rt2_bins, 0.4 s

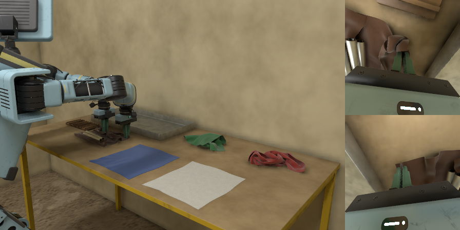R 620 -103 814, 1 0 -100, -100 0 -1, 3. L 606 63 814, -2 -1 -100, 100 1 -2, 7. Base. Camera -471 -1357 1366, 73 63 -26, 65 -76 1

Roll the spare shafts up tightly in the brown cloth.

0 128 128 132 128 128 128 241 128 128 133 128 128 128 240 128 128 128
